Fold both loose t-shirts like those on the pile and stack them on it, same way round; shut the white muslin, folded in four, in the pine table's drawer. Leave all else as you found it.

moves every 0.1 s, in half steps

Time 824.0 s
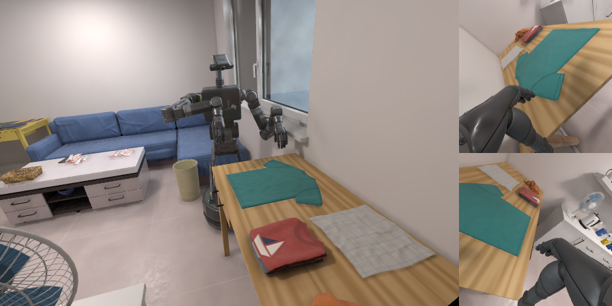C523 R479604546500600500506500400096t515488623i521606624m504606625r487607622l472604602e398565573 L568629577500600500494500600096t515512623i521394624m504394625r487393622l472396602e563634656

R498498500 L498498500
B505498502
B517493506
B531486510
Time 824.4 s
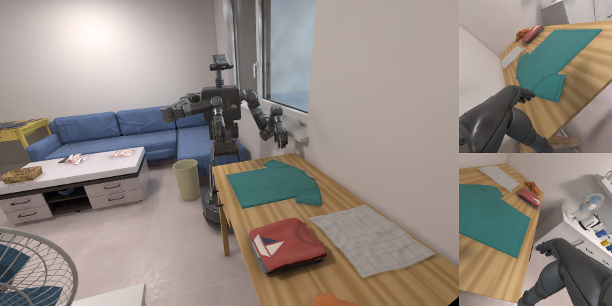C523 R479603543500600499507499400096t515488623i521606624m504606625r487607622l472604602e398565569 L568628575499600499493501600096t515512623i521394624m504394625r487393622l472396602e562634654

B541482513
B543481514
B536484512
B523489508
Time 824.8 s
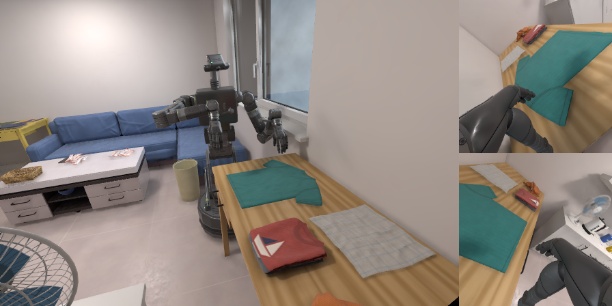C523 R476605522500600501511501401096t515488623i521606624m504606625r487607622l472604602e395566549 L564629558500600501489499599096t515512623i521394624m504394625r487393622l472396602e556634639

hold
hold
hold
hold
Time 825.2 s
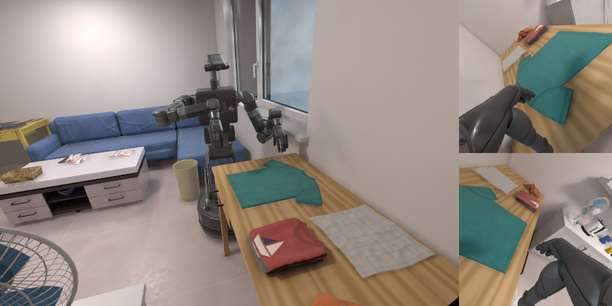C523 R477603525500600500511500401096t515488623i521606624m504606625r487607622l472604602e395565546 L565629561500600500489500599096t515512623i521394624m504394625r487393622l472396602e555634638

hold
hold
hold
hold
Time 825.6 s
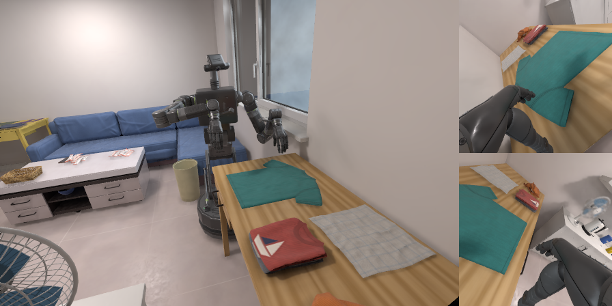C523 R476604523500600500511500401096t515488623i521606624m504606625r487607622l472604602e395565546 L564629559500600500489500599096t515512623i521394624m504394625r487393622l472396602e555634637

hold
hold
hold
R500508498500496500500t500504501i500497501m500496500r500496500l500497502 L496502499t500497501i500503501m500504500r500504500l500503502
R504518497500490500500t500509501i500491501m500491500r500491500l500493504 L496504499500502500500t500491501i500509501m500509500r500510500l500507504
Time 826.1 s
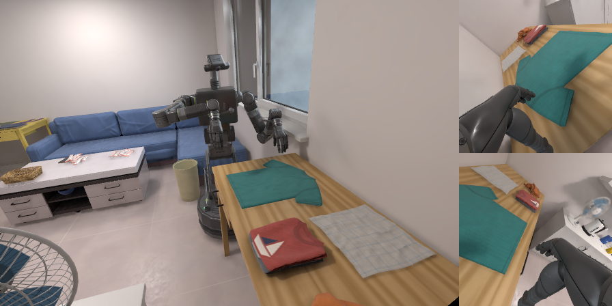C523 R476604524500600500512500401096t515489623i521605624m504606625r487606622l472604602e394566546 L564629559500600500489500599096t515512623i521395624m504394625r487394622l472396602e555634638

R506526497500486500500t500511501i500489501m500488500r500488500l500491504 L494508499500504500500t500488501i500511501m500512500r500512500l500509504
R508530497500484500500t500512500i500488500m500488500r500488500l501491504 L494508499t500488500i500512500m500512500r500512500l501509504
R510534496500484498500t500512500i500489500m500488500r500488500l501492503 L492510499500504500500t500489500i500511500m500512500r500512500l501508503
R512538496500482498500t500512500i500489500m500488500r500488500l500491502 L491510497t500488500i500511500m500512500r500512500l500509502
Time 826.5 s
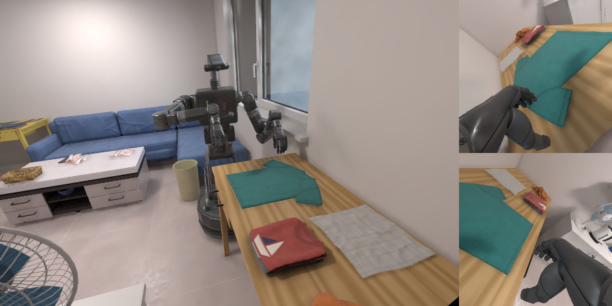C523 R478611523500600500522500403072t515503624i521590625m504591625r488591622l473593608e393569547 L563631559500600500492500600073t515497624i521410625m504409625r488409622l472407608e554635639

R511538494500480500500t500514500i500488500m500488500r500488500l500488502 L491512497500504500500t500486500i500512500m500512500r500512500l500512502
R511540494500478500500t500513500i500489500m500488500r500488500l500487501 L491514497500504500500t500488500i500511500m500512500r500512500l500513501
R511544494500478500500t500503500i500499500m500499500r500495500l500495500 L491514497500506500500t500498500i500501500m500501500r500505500l500506500
R511544494498478498500t501511498i500494499m500497499r500495500l500495500 L491514497t501489498i500506499m500503499r500505500l500505500
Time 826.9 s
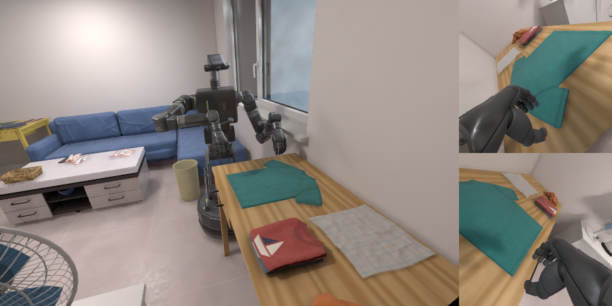C523 R481619522500600501537501407046t515517624i521578626m504578625r488577622l473579609e392573548 L562634558500600500495500600047t515484624i521422626m504422625r488423622l472421609e553635640

R511544494498478498500t500501500i500496500m500496500l500498500 L491514497500504500500t500499500i500504500m500503500
R511544494500478500500t500502500m500495500 L489514498500506498500t500497500l500502500
R511542494500478500500t500501500i500499500m500500501 L489512498t500498500i500502500m500501500
R513544494500478498500t501514498i500494499m500498499 L491514497500504500500t501485497i500507498m500503499
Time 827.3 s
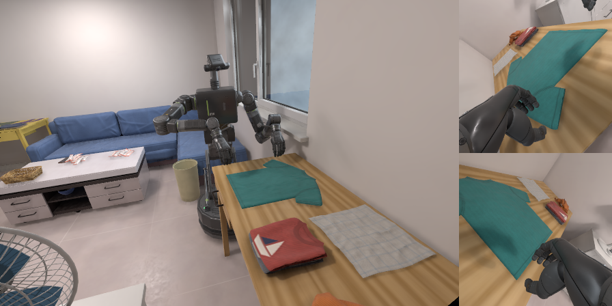C523 R484629520499600500551500414040t515520624i521574625m504575625r488575622l472577609e392577548 L560638557500600500498500600040t515481624i521426625m504425625r488425622l472423609e552635642

R511542494500480498500t499500500i500499500m500499500 L493512497498504500500t500498500i500502500m500501500
R511540494500480500500i500501500 L491512497500504500500t499504501i500498501
R510534496500482500500t499492501 L491510497500504500500i500496501
R510530496500484498500 L493510497500504500500
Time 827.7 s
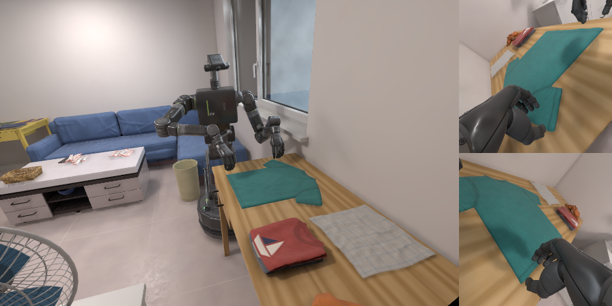C523 R486637519500600500563500422038t515521624i521574625m504574625r488575622l472577609e393580549 L559640557500600500501500600038t515479624i521427626m504426625r488425622l472423609e551636643

R508528497500486498500 L494508499
R506524497500488500500 L494506499500502500500
R504512499
L498500500
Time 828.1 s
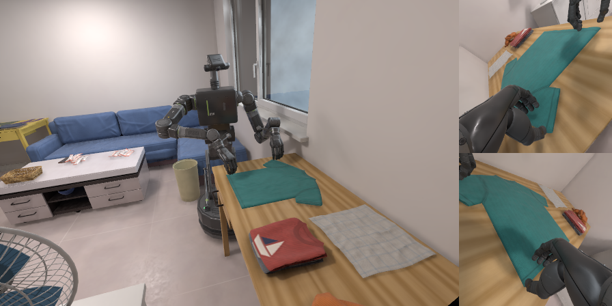C523 R488642518500600500569500427039t515520624i521574625m504574625r488575622l472577609e394582549 L558642556500600500502500600040t515481625i521426625m504426625r488425622l472423609e551636643

hold
hold
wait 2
R496496501 L498496502
hold
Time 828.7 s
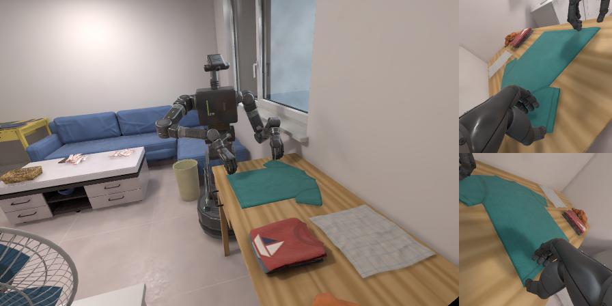C523 R488642518500600500569500427039t515520624i521574625m504574625r488575622l472577609e394582549 L558642556500600500502500600040t515481625i521426625m504426625r488425622l472423609e550636644

hold
hold
R500504500 L498504498
R502510498 L495510497
R502518498 L495516497
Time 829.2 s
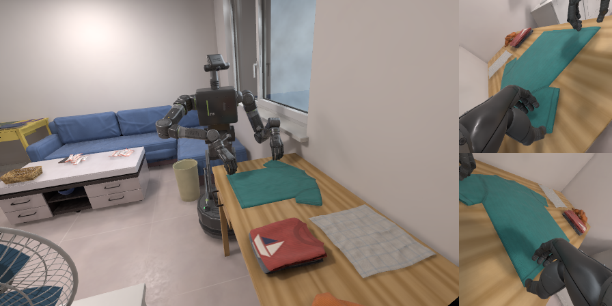C523 R488643518500600500569500427039t515520624i521574625m504574625r488575622l472577609e394582549 L558643556500600500502500600040t515481625i521426625m504426625r488425622l472423609e550636644

R501518496 L495516497
R502518498 L497516496
R502514498 L497514496
R502508498
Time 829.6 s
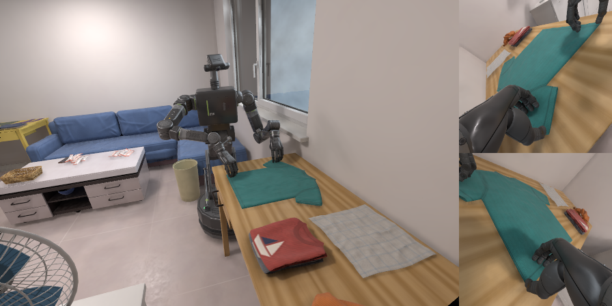C523 R489647517500600500569500427039t515520624i521574625m504574625r488575622l472577609e395584550 L558647555500600500502500600040t515481625i521426625m504426625r488425622l472423609e549636645

hold
L498498500
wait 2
R498500502 L498500500
R498504502 L498502500
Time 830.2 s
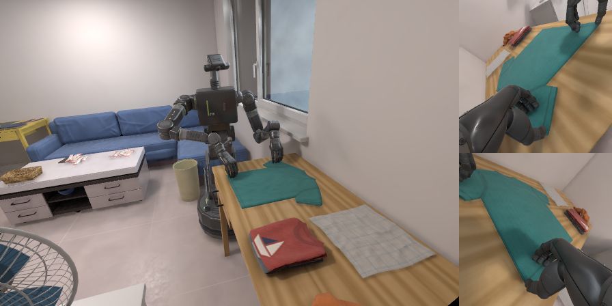C523 R489647517500600500569500427039t515520624i521574625m504574625r488575622l472577609e395585550 L557647555500600500502500600040t515481625i521426625m504426625r488425622l472423609e549636645

hold
R498500500 L498500502
hold
hold
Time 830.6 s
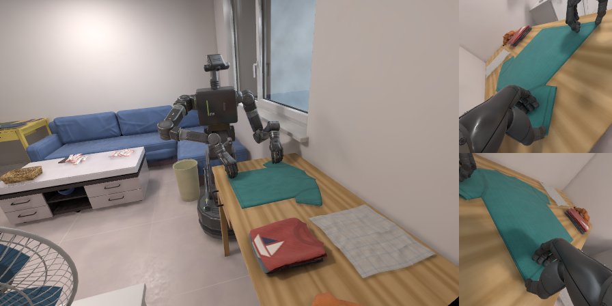C523 R489648517500600500569500427039t515520624i521574625m504574625r488575622l472577609e395585550 L557648555500600500502500600040t515481625i521426625m504426625r488425622l472423609e548636645

hold
R498500500 L500500500
R498504500 L500504500
hold
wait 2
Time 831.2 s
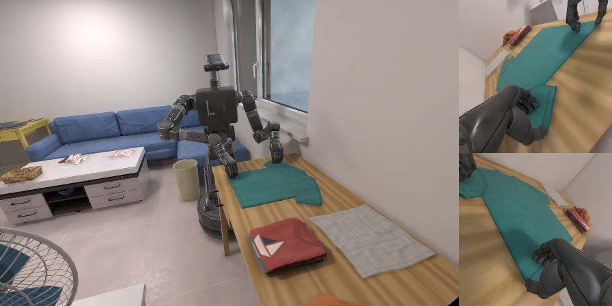C523 R489649517500600500569500427039t515520624i521574625m504574625r488575622l472577609e395585550 L558648555500600500502500600040t515481625i521426625m504426625r488425622l472423609e548636646

hold
hold
R500502502
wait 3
Ri500500501
hold
R498504500 Li500499500
R498506500
hold
hold
R500506500t500505500i500494500m500496500r500495500l500496500 L498500498t500494500i500504500m500505500r500505500l500504500
R502504500m500495500 L497502496
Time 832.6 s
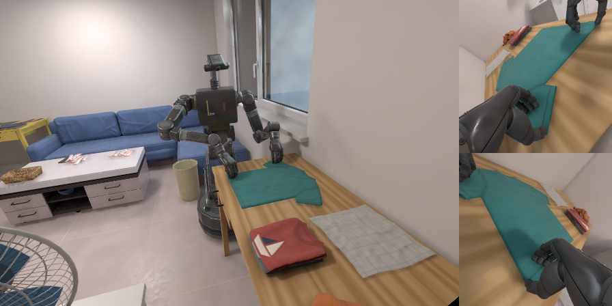C523 R489649517501600499569499427037t515520624i521572626m504573625r488574622l472576609e396585550 L557648555500600500502500600039t515480625i521426625m504426625r488426622l472424609e548636646

R502504498i500493499r500495500l500496500 L499502494i500505500m500505500r500505500l500505500
R500506498t500504500i500493499m500495500r500495500l500496500 L499502494t500495500i500505500m500505500r500505500l500505500
R500506498i500493499m500495500r500495500l500496500 L499502496t500495500i500504500m500505500r500505500l500505500
R500504498t500504500i500495500r500495500l500495500 L499502496i500504500m500505500r500505500l500505500
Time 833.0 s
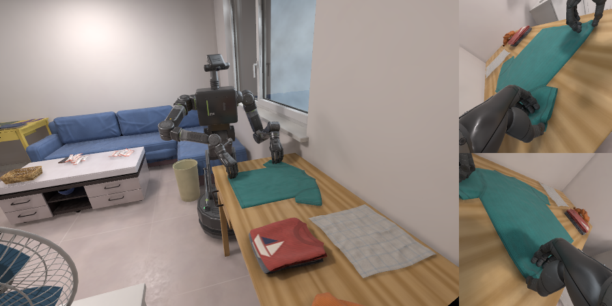C523 R490649516501600500569499427026t515526624i521566625m504567625r488567622l472571609e397585550 L557649554500600500502500600027t515474625i521432625m504432625r488433622l472431609e548637645

R500504498t500504500i500495500m500495500r500495500l500495500 L499504496t500495500i500505500m500505500r500505500l500505500
R502504498t500504500i500495500m500496500r500495500l500495500 L499504496t500495500m500505500r500505500l500505500
R502506498t500504500i500495500m500495500r500495500l500494500 L499504496t500495500i500505500m500505500r500505500l500506500
R502506498t500504500i500495500m500495500r500495500l500494500 L499504496t500494500i500505500m500505500r500505500l500506500
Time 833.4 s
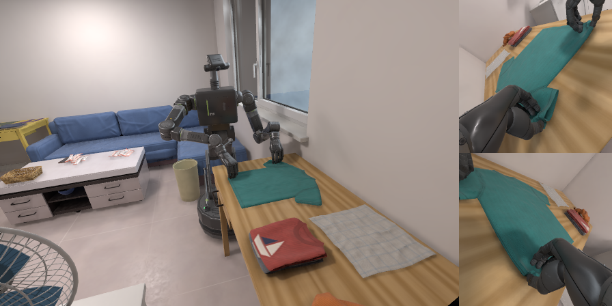C523 R491649515501600500569499427016t515530624i521561626m504561625r488561622l472565610e398585550 L557649553500600500502500600017t515469625i521436625m504438625r488439622l472437609e548637644

R500506498t500504500i500495500m500495500r500495500l500494500 L499504496t500494500i500505500m500505500r500505500l500506500
R500506498t500504500i500494500m500495500r500494500l500494500 L499504496t500494500i500505500m500505500r500505500l501506500
R500506498t500504500i500494500m500495500r500494500l500494500 L499504496t500493500i500505500m500505500r500505500l501506500
R500506498t500505500i500493500m500495500r500494500l501494500 L499504496t500493499i500505500m500506500r500505500l500506500
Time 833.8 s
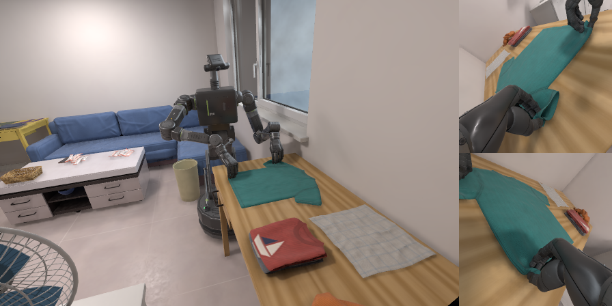C523 R491648514501600500569499427007t515534624i521556626m504556625r488554622l472557610e398585549 L557648552500600500502500600006t514463625i521442626m504443626r488445622l472444610e549637643

Rt500505500i500493499m500495500r500494500l501494500 Lt500492500i500506500m500506500r500506500l500506500
R498508500t500505500i500492498m500494500r500494500l501494500 Lt501492499i500506499m500506499r500506500l500505500
Rt500506500m500494500 Li500507499m500506499
Rt500502499m500496499 Lt501497498i500507498m500502499
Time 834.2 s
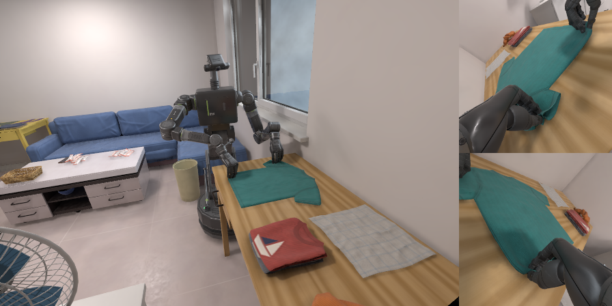C523 R492648514501600500569499427000t515536626i521551626m504551626r487548622l473550610e399585549 L557648551500600500502500600000t515460626i521446626m504447626r487452622l472451610e549637642

Rt501516495i499491497m500496498 Lt501489497i500505498m500503498
Rt502528489i498485494m501492496 Lt502475492i499510496m500505497
Rt504536483i498480491m501490495 Lt504464486i498515493m501508496
Lt505462482i498519491m501509495
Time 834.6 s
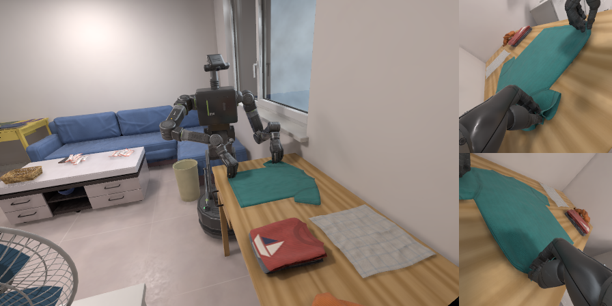C523 R492649514500600500569500427000t514537625i518550625m504551626r487547622l473549610e399585549 L557648552500600500502500600000t514458626i521445626m504447626r488452622l472451610e549637642

L500506498t505463482
hold
Li499520491
hold
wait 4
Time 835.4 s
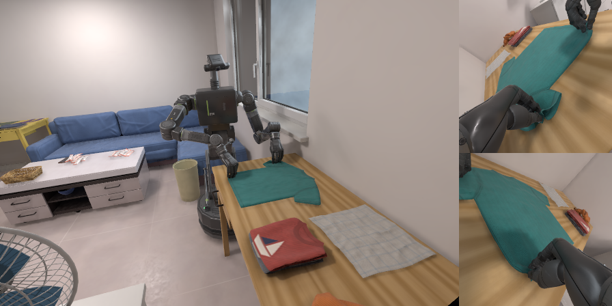C523 R492649514500600500569500427000t515537625i521550626m503551626r488547622l473549610e399585549 L558648551500600500502500600000t515457625i522445626m504447626r488452622l472451610e549637642

R496500499500504500500 L497492496
R497492496500508500500 L499480492e501500480
R497482494500510500500 L502464486500498500500
R499476494500512500500 L503456483500494500500
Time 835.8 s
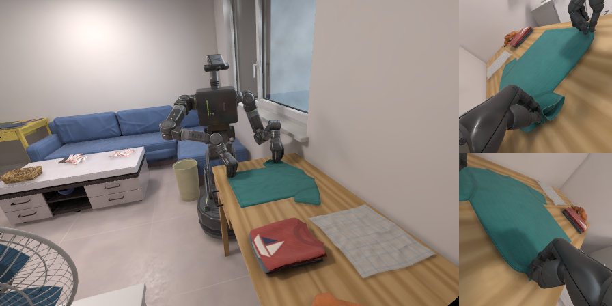C523 R491647514500600500565500424000t515537625i521550626m503551626r488547622l473549610e399585549 L558644549500600500501500600000t515456625i523445626m504447626r488453622l472451610e549637639

R499476492500514500500 L503452479500494500500
R501480492500516500500 L504456477500494500500
R500482490500518500500 L506458473500492498500
R500486490500518500500 L505460471500492500500
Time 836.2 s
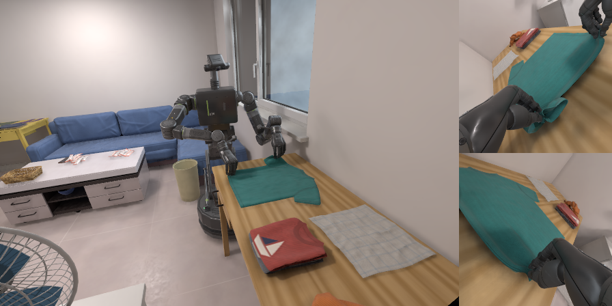C523 R492643512500600500556500417000t515537625i521550626m503551626r488547622l473549610e401584549 L559635544500600500496500600000t515456625i523445626m504447626r488453622l472451610e552635629

R500486490500518500500 L507462466500490500500
R500488490500520500500 L508464462500490500500
R498490490500520500500 L508468462500490498500
R498492490500518500500 L508470460498488498500
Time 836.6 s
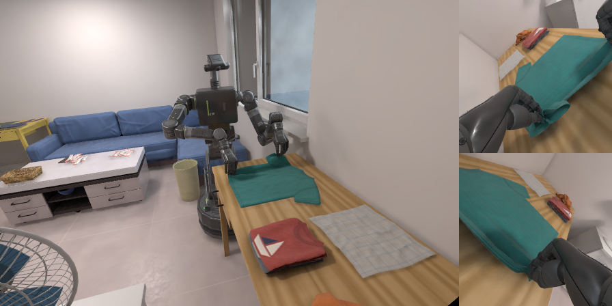C523 R492641509500600500544500410000t515537625i521550626m503550626r488547622l473549610e403583548 L561629536500600500489500599000t515456625i523445626m504447626r488453622l472451610e554632618

R498492490500516500500 L508476462498488500500
R500494490498516500500 L506480465500490500500
R498496490498516500500 L507486468500490500500
R499496492500512500500 L506488473500492500500
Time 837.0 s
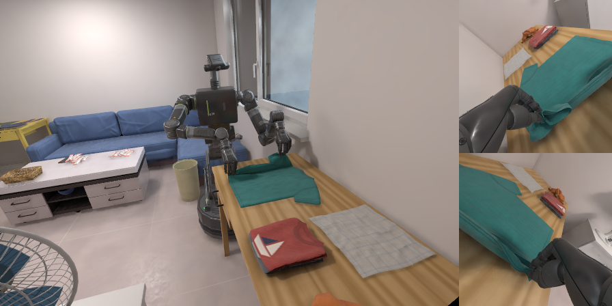C523 R492640507500600500534500406000t515537625i521550626m503550626r488547622l473549610e406583548 L563626529500600500481500598000t515456625i523445626m504447626r488453622l472451610e555629610

R497498496500508500500 L501492484
L499494494
R498498502
hold
L498498502
hold
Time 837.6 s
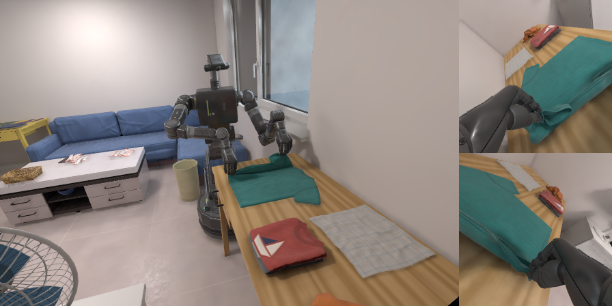C523 R492640506500600500531500405000t515537625i521550626m503550626r488547622l473549610e407583548 L563625527500600500481500598000t515456625i523445626m504447626r488453622l472451610e555628608

hold
R500498498500504500500 L500498490500496500500
R499498494500508500500 L504500477500492500500
R501498492500512498500 L507502466500490498500
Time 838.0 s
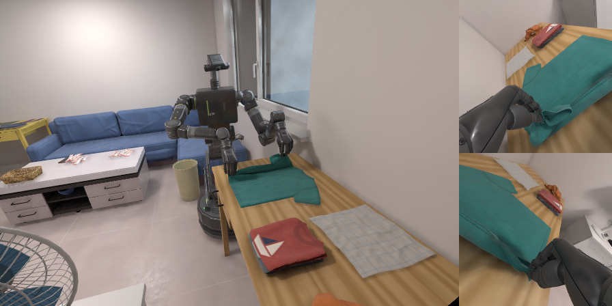C523 R493640505500600500528500404000t515537625i521550626m503550626r488547622l473549610e408583548 L564626524500600500477500597000t515456625i523445626m504447626r488453622l472451610e554628606

R500500490500514498500 L506504461500490498500
R500500488500516500500 L507508456500488500500
R500500488500518500500 L509512456498486500500
R502500486500518500500 L509516456498486500500
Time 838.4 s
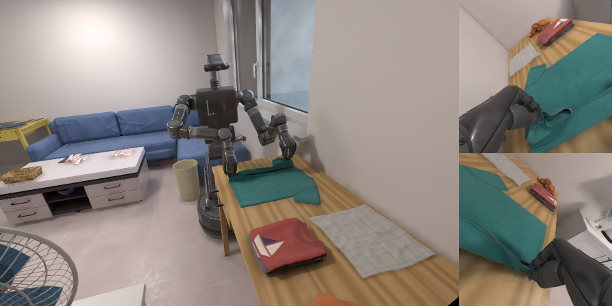C523 R493641503500600500517500401000t515537625i521550626m503550626r488547622l473549610e411584548 L566628515500600500469500595000t515456625i523445626m504447626r488453622l472451610e553626601

R502500488500518500500 L509518456500488498500
R500502488498518500500 L509520456500488498500
R502502488498518500500e525510504 L507524458498488500500
R502506488500518500500 L506528461498488500500
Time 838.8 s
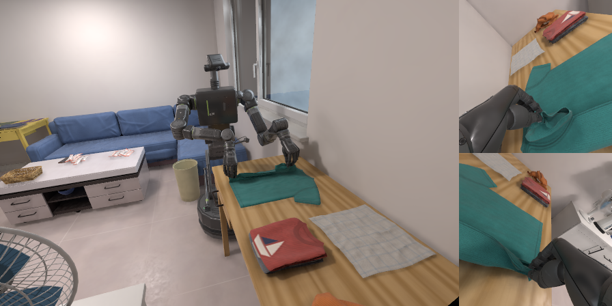C523 R494642500500600500504500400000t515537625i521550626m503550626r488547622l473549610e416585548 L568633506500600500461500592000t515456625i523445626m504447626r488453622l472451610e551623596

R500508490500518500500 L506532465500488498500
R500510490500518500500 L507534466500490498500
R501510492500516500500 L505534471498492500500
R501508492500512500500 L504530477498492500500
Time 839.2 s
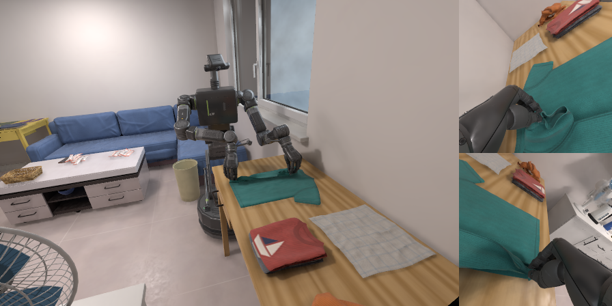C523 R494644497500600500492500400000t515538625i521550626m503550626r488547622l473549610e421586549 L570641499500600500455500589000t515456625i523445626m504447626r488453622l472451610e549622593

R499506494498510500500 L503524481
R500504498 L500514490500496498500
R498502500500502500500
hold
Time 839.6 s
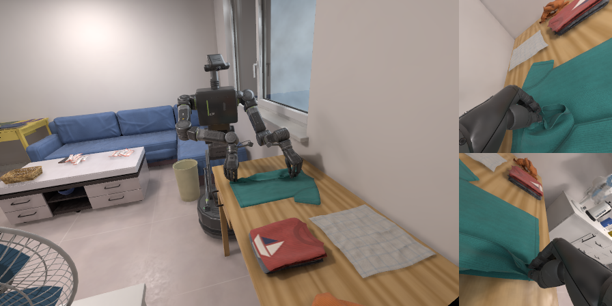C523 R495645497500600500489500401000t515538625i521550626m503550626r488547622l473549610e423587549 L571644497500600500452500588000t515456625i523445626m504447626r488453622l472451610e548622591

hold
hold
hold
R498496500
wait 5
R495496507 L498498502
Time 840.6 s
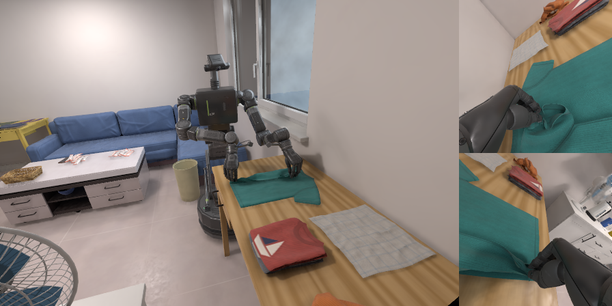C523 R495645497500600500489500401000t515538625i521550626m503550626r488547622l473549610e423586549 L571644497500600500452500588000t515456625i523445626m504447626r488453622l472451610e548622591

R494494511 L498500502
R492494513 L498500502
R492492513 L498502500
R494492513 L498502500
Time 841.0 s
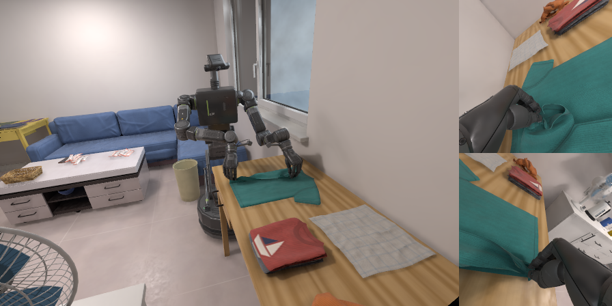C523 R494644499500600500489500401000t515538625i521550626m503550626r488547622l473549610e421586549 L571644497500600500452500588000t515456625i523445626m504447626r488453622l472451610e548622592

R496494513
R495496509 L498498502
L498498502
hold
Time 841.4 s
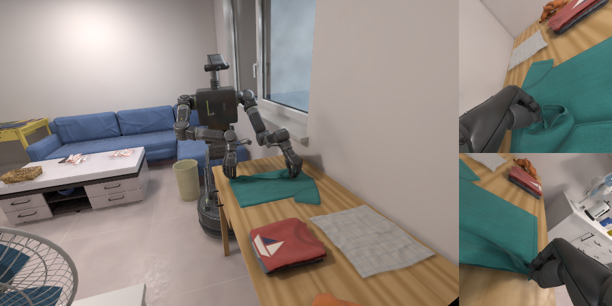C523 R493644500500600500489500401000t515538625i521550626m503550626r488547622l473549610e420586549 L571645497500600500452500588000t515456625i523445626m504447626r488453622l472451610e548622592

hold
R498498500t503530486i498484492m501494496r500503500l499502500 Lt504469486i497517493m501507496r500498500l499498500
R498498498t501511495i500501500m501506499r499510501l498507501 L500496500t502491495i498502497m500496498r500493500l498489501
R497498496t500489499i500516500m501521501r499519501l498521501 L502496498t501513499i499486500m500483500r499474502l499478501
R497498496t499479500i499519500m501524500r499525500l500523500 L503496495t501523500i499484500m500486500r499473501l500476500
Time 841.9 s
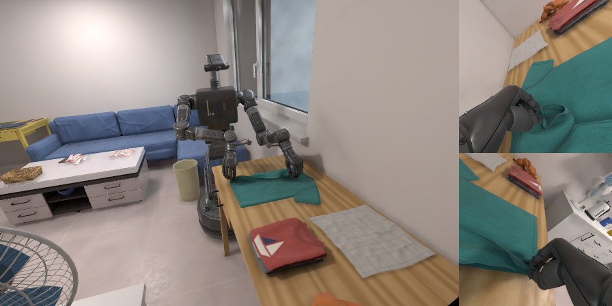C523 R493644500500600500489500401008t515537623i522558626m504562626r487560623l471562611e420586549 L571645496500600500452500588006t516459624i521438626m504437625r487438623l470436611e548622591

R499498494t500476501i498522498m500519500r501519499l501517499 L503498493t501527499i499482499m500483500r500482499l502484499
R499496492t500487500i499513499m500508499r501510499l502506499 L501498494t499518500i500491499m500492500r501494498l501491499
R498496490t500496500i499505499m500502500r501503499l501505499 L501496492t499507499i500497499r501499499l501496499
R498496490t500501500 L503494491t499501500
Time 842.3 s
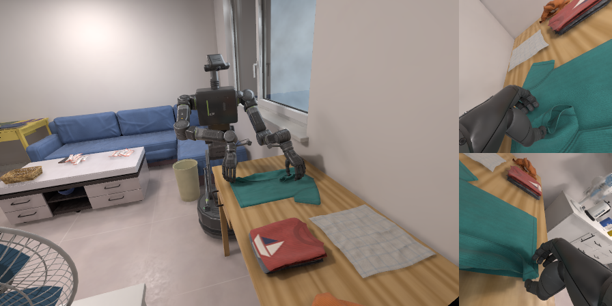C523 R493644498500600500489500401041t515519624i521575625m504574625r488574622l472575610e421586549 L572645495500600500452500588040t515481624i521425625m504426625r488426622l472424609e548621590

R500498490 L504494489
R500498488 L504496489
R499496484 L504494485500502500500
R501492480500498500500 L505488481500504500500
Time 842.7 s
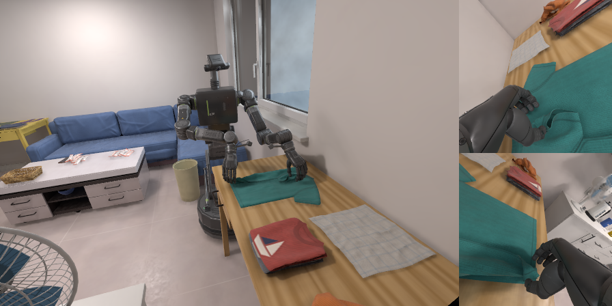C523 R493644494500600500489500401040t515520624i521574625m504574625r488574621l472577609e422585549 L573644492500600500453500588040t515480624i521426625m504426625r488426622l472423609e548618588

R500488478500496500500 L507484481500506500500
R502484477500494498500 L505480481498508500500
R501478482500492498500 L504476485498510500500
R502474488498490500500 L502470488500510500500
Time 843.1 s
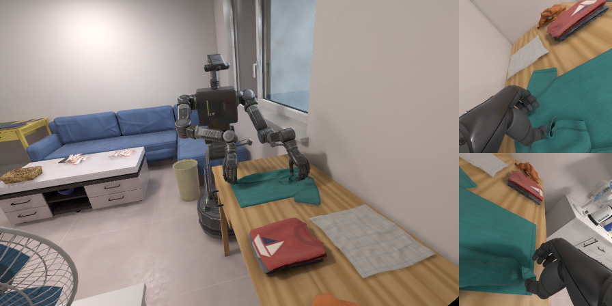C523 R494640490500600500494500400040t515520624i521574625m504574625r488574621l472577609e423583548 L574641488500600500459500591040t515480624i521426625m504426625r488426622l472423609e550615584

R500466490498488500500 L501462492500510500500
R499460492500488500500 L497456492500512500500
R499452494500486500500 L497452494500512500500
R499450496500486500500 L497450496500512500500
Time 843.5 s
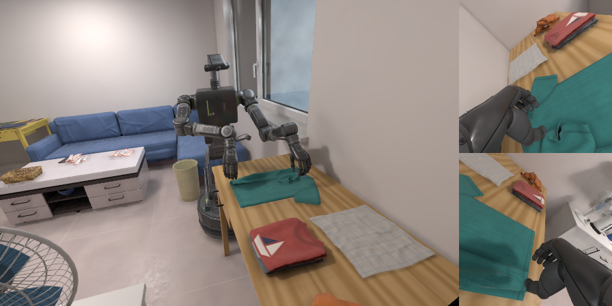C523 R495632488500600500503500400039t515520624i521574625m504574625r488574621l472577609e421579547 L574632486500600500466500594040t515480624i521426625m504426625r488426622l472423609e552610581

R500464498500490500500 L498466500
hold
hold
hold
R498506500500498498500t500503500i500497500m500497500r500497500l500497500 L493502509
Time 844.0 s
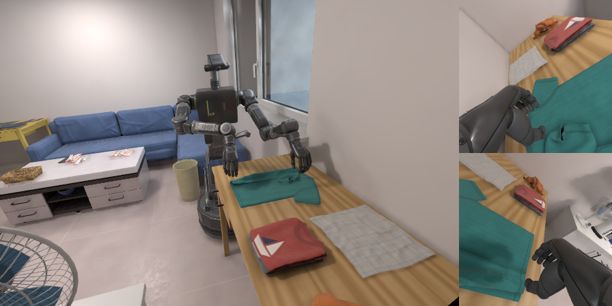C523 R495629488500600500506500400039t515520624i521574625m504574625r488574621l472577609e421577546 L574630486500600500468500595040t515480624i521426625m504426625r488426622l472423609e552609580

R498512500500494498500t500506499i500498500m500498499 L491508518500498500500
R498520498500492500500t500501500i500500501m500498500r500499500l500498500e503518504 L488514524500496500500
R501522496500492500500t500502500i500500501r500499500l500499500 L488518526500496498500
R502528498500492500500t500509499i500495500m500497500 L490522526500496500500
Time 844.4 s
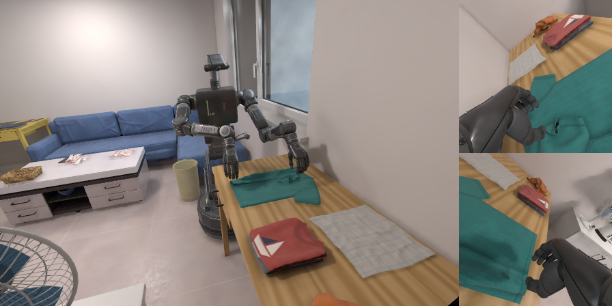C523 R495633487500600500511500401035t515523624i521573626m504572625r488572621l472574609e420579547 L572633490500600500466500594040t515480624i521426625m504426625r488426622l472423609e552613584

R500528498500494500500t500501500i500498500m500499500 L492526524500496500500
R500530500500496500500t500507499i500495499m500497500 L491528520500496500500
R500532500t500495501i500501500m500501500 L492528515
R498532502498498500500 L495528509
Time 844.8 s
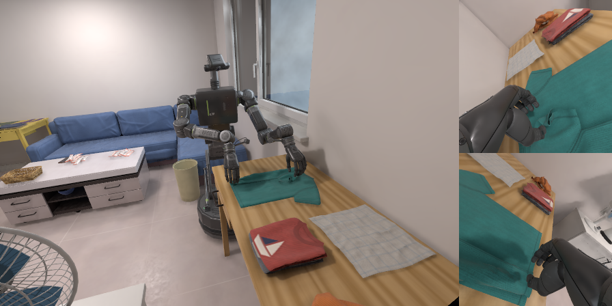C523 R495640486500600501514501401026t515528623i521569625m504570625r488571621l472574609e421582548 L571639494500600500464500593040t515480624i521426625m504426625r488426622l472423609e550618588

R498528500 L497528505
R498524502 L496524503
R498522502 L498520502
Rt500499500 L498512502
